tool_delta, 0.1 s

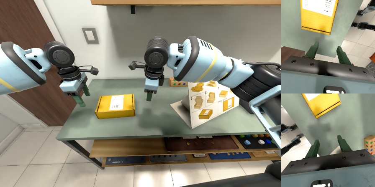R 43 302 338, -3 98 21, 16 -20 97, 59. L -265 318 315, 0 100 0, 9 0 -100, 60. Base. Head -7 42. Camera 487, 0 67 74, 100 0 0

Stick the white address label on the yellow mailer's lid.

R493506493509499503500 L474511489499500500500 B500500500
